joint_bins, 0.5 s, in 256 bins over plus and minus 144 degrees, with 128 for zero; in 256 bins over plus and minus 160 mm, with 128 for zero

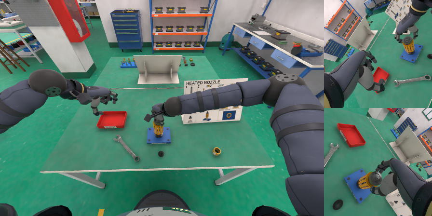R joints 92 23 -110 110 47 -56 75, 497 19 180, -1 0 -100, 87 49 0, 53, tips 15 13 125, 23 80 125, 6 81 125, -10 40 66, -21 39 59. L joints 55 69 -44 127 73 -73 23, 466 238 309, 0 0 -100, -87 49 0, 38, tips 15 -10 114, 15 -83 115, 7 -44 74, -10 -40 66, -21 -39 60. Torso joints 775. Base. Head 0 48. Camera 129 -1 685, 67 0 -74, 0 -100 0

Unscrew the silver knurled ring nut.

122 114 135 118 134 92 168 140 128 128 128 128 128 128 128 128 128 128 128 128 128 128 128 128 128 128 128 128 128 128 102 128 128 128 128 128 128 128 128 128 128 128 128 128 128 128 128 128 128 128 128 128
